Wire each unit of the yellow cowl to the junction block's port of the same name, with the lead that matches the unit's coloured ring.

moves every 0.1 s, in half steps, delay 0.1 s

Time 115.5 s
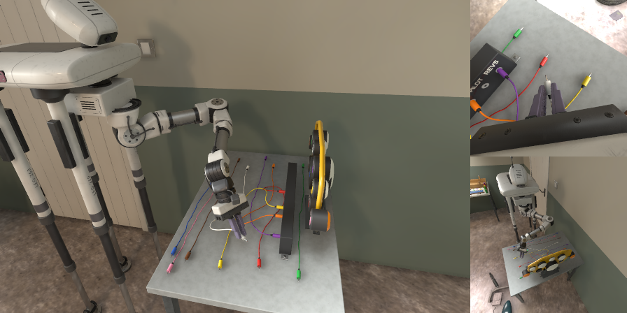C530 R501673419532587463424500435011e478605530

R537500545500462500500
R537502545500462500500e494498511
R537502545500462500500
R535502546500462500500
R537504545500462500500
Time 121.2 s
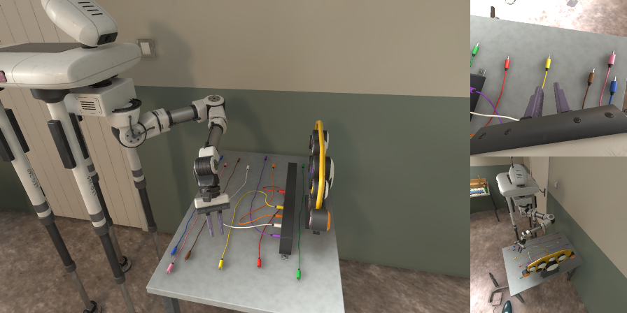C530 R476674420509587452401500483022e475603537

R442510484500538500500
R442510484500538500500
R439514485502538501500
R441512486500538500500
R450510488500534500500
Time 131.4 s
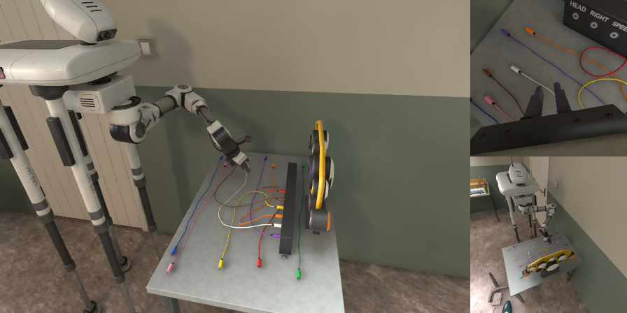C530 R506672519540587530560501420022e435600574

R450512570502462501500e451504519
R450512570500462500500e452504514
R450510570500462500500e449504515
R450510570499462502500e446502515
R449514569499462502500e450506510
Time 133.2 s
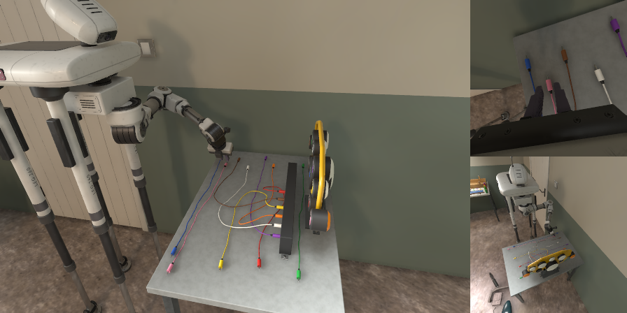C530 R481679554512587549596502473022e408605582

R501536506500498500495e503514500
R500532503e506512499
R500526500e506512499
R500518500e500512500
hold
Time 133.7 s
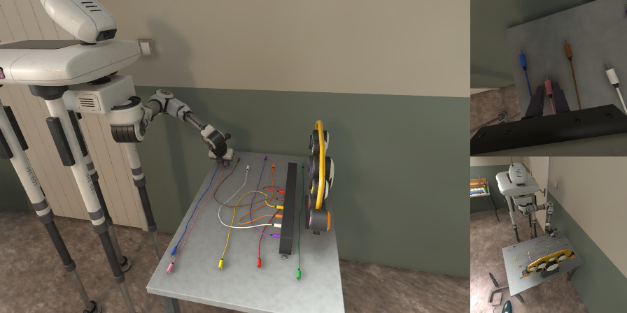C530 R481688555511587549597502475017e409610582

R500504500498500499483
hold
R500504500500500500500
hold
hold
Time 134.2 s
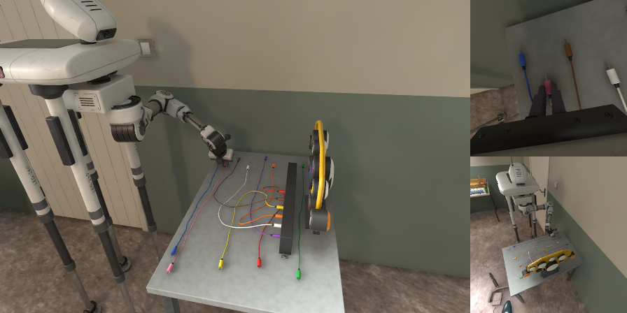C530 R481688555512587549597501475011e408610582

hold
R502478497500502500500
R507452490500506500500
R521442478500518500500
R537450467500530500500
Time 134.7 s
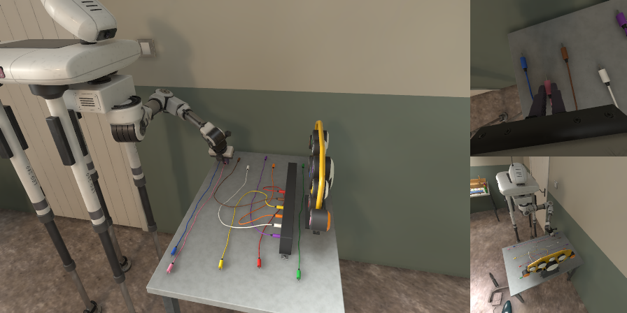C530 R482682554513586548596501472011e408608582

R546466465500538500500e522470497
R548480466500540500500e525474496
R548488466500538500500e524482495
R548490466500538500500e524488495
R548494466500538500500e518494496
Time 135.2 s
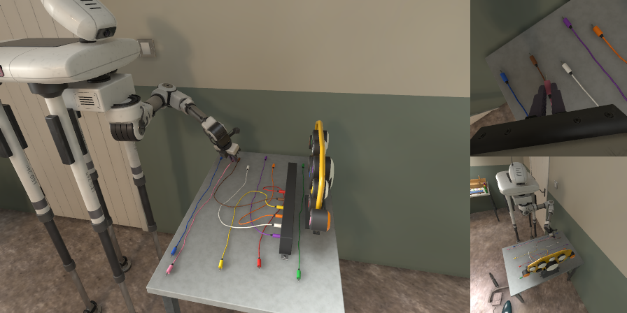C530 R494675544528587541581502442011e414601581

R548488466498538499500e519490494
R545492466500538500500e518492496
R546492465500538500500e519490494
R546498465500538500500e522496494
R546494465498538499500e518494496
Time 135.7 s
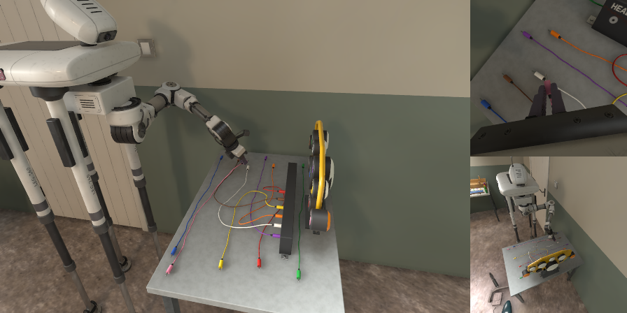C530 R506674535540587529556501417011e420599580

R546494465500538497500
R543502465500538500500
R545502463500538500500
R543500465500538500500
R543500465498538499500e524494491
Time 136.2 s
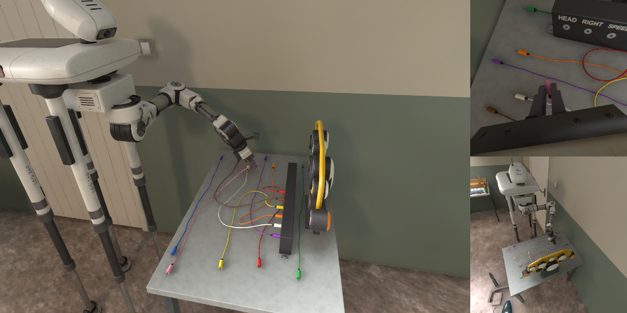C530 R520673525548587511521501402011e427598577

R545500463498538499500
R545502463500538500500
R545504463500538500500
R552510464500536500500
R558518466500530500500
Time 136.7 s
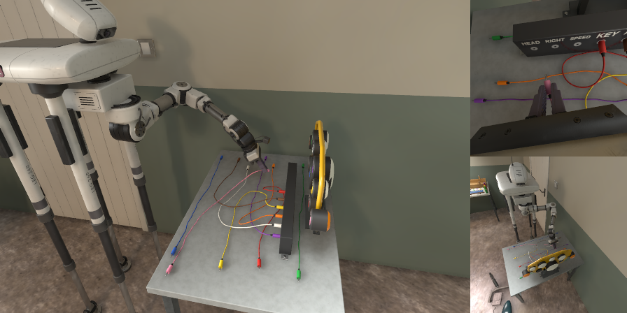C530 R530674516549587495490500400011e433597575

R555524473500520500500e544516478
R544524485e537516480
R526514495e521510488
R511504498
R501502498
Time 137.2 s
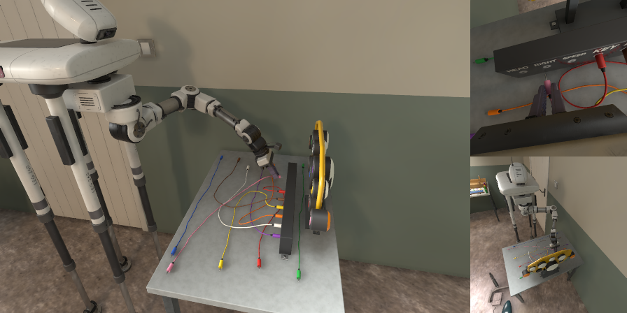C530 R541679511547587490478500402011e444601569

R501498498498502499500
hold
R500500500500500500500
hold
hold
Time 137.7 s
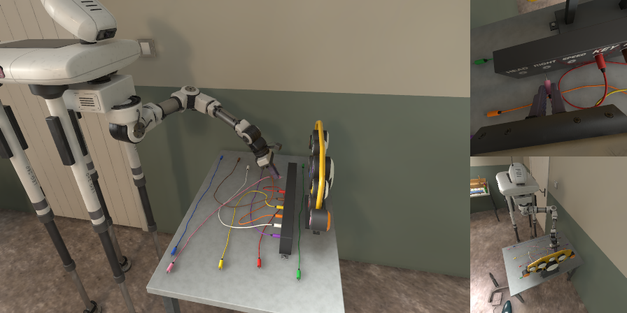C530 R541679511548587489478500402011e444602570

hold
R504500495
R509500492
R513500490
R514500495
R515500496
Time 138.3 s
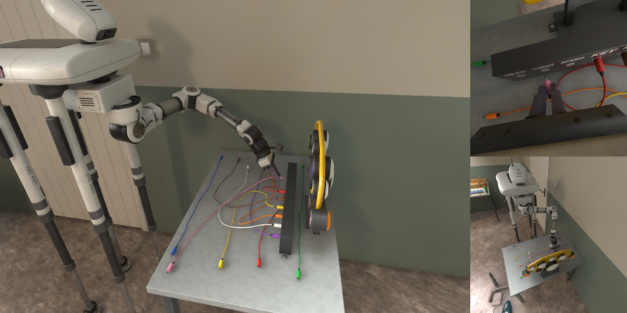C530 R543679509548587489478500403011e445602568

R518500496501500498500
R521498495
R522500497
R522500497
R522500497
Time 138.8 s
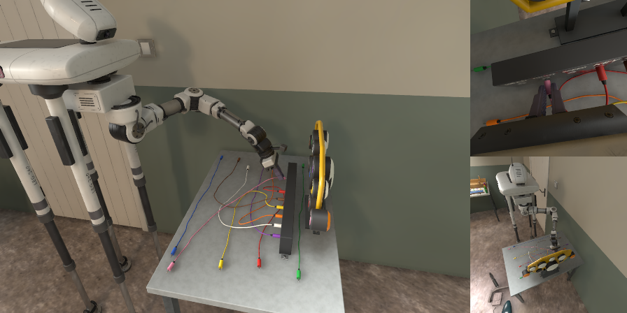C530 R546679508547588490478500402011e448603566

hold
R517500497
hold
hold
R506500499500500497510
R500500500500500497511e495496504
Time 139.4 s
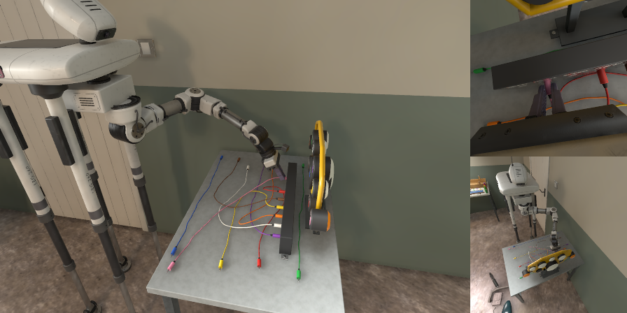C530 R548679508546588490478501402011e450603565

Re495496504
R499500502500500497500
R499500502
R496496502
R484478505500498500500
